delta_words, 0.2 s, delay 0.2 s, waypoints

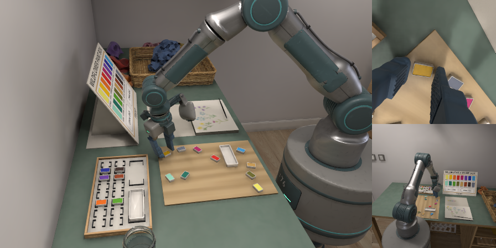R -37 634 810, 18 97 16, 72 -24 66, 34. Base. Camera 671, 2 55 84, 100 -4 0

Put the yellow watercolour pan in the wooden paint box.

R right 4 down 15 away 3 tipaway 0 B500500500
